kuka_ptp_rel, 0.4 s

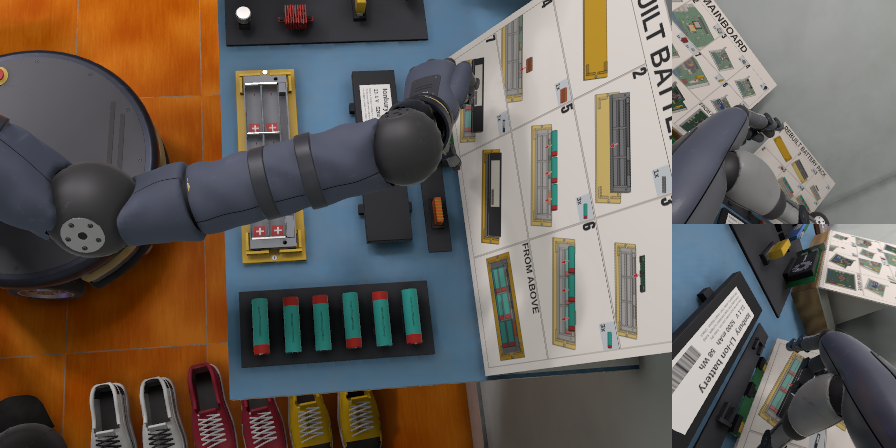R joints 60 22 -32 53 76 -68 -94, 742 -181 49, 53 4 -85, -1 100 4, 73, tips 12 -15 121, 22 111 122, 6 35 87, -10 40 66, -21 39 59. L joints 49 42 -40 140 12 -63 145, 503 59 348, 46 -89 7, -89 -46 3, 96, tips 15 12 123, 21 -106 124, 4 -106 125, -13 -107 122, -28 -104 102. Torso joints 603. Base. Camera 538 -544 808, 7 28 -96, 100 -3 7

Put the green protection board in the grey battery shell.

R: PTP_REL {A1 0.06, A2 -0.21, A3 0.02, A4 -0.79, A5 0.08, A6 0.19, A7 -0.63}
R: GRIP(73.1)
R: SET_thumb({thumb_x 1.0, thumb_y -1.0, thumb_z 0.0})
R: SET_middle({middle_x 0.0, middle_y -0.1, middle_z 2.3})
L: PTP_REL {A1 -0.05, A2 0.06, A3 0.03, A4 -0.07, A5 0.03, A6 0.12, A7 0.01}
